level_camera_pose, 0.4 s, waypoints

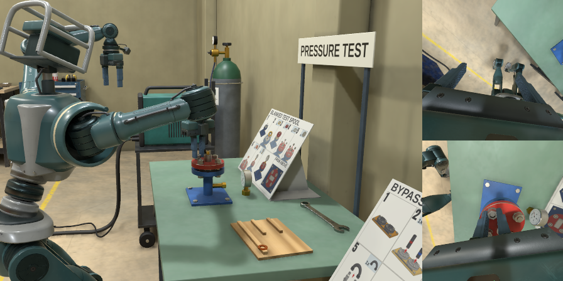R -45 348 1415, 0 100 1, 83 -1 56, 18. L -405 121 1711, 0 100 0, 65 0 -76, 110. Base. Camera 499, 0 21 98, 100 0 0
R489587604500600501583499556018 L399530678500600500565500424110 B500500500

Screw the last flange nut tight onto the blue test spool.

R489587604500600501592500538010
